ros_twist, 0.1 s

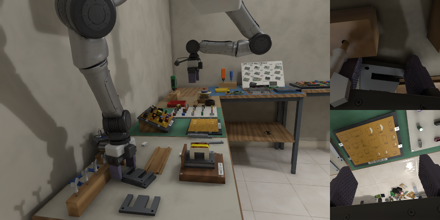R 143 -260 253, 0 0 -100, 1 -100 0, 94. L 288 324 21, 0 0 -100, -20 -98 0, 64. Base. Camera -59 857 379, 32 -92 -25, -95 -31 -7

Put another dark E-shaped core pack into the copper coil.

right_twist: {linear: {x: 0.000, y: 0.000, z: 0.000}, angular: {x: 0.00, y: 0.00, z: 0.00}}
right_gripper: {position: 0.094}
left_twist: {linear: {x: -0.001, y: -0.002, z: 0.171}, angular: {x: 0.00, y: 0.00, z: 0.00}}
left_gripper: {position: 0.054}
cmd_vel: {linear: {x: 0.000, y: 0.000}, angular: {z: 0.00}}
